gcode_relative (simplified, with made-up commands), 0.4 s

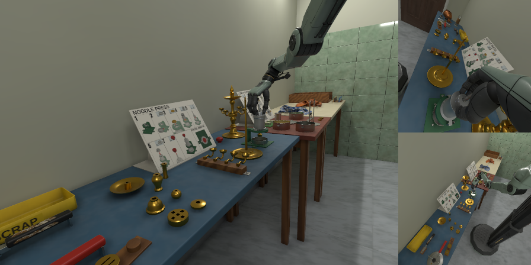R 563 -374 182, 0 0 -100, 44 90 0, 33, tips 20 30 149, 31 81 150, 8 82 150, -13 48 79. Base. Camera 10 646 357, 69 -69 -23, -72 -69 -8

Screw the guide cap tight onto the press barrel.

G91 G1 X0.0 Y0.0 Z0.0 A0.0 B0.0 C0.0 S13.6
M100 (thumb) 1.1 15.1 -3.1
M100 (index) -0.7 -8.0 -1.9
M100 (middle) 0.0 -6.4 -1.9
M100 (ring) 0.0 -0.5 -3.5
